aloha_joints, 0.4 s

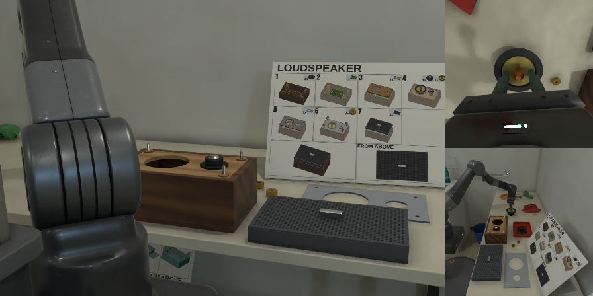R joints -42 58 57 0 65 42, 581 383 64, 0 0 -100, -1 -100 0, 41. Torso joints 411. Base. Camera -392 -328 381, 91 32 -26, 32 -95 -1
[-0.735, 1.004, 0.999, 0.000, 1.141, 0.740, 0.38, 0.411, 0.000, 0.000, 0.000]

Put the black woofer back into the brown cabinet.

[-0.736, 1.001, 1.011, 0.000, 1.123, 0.742, 0.01, 0.411, 0.000, 0.000, 0.000]
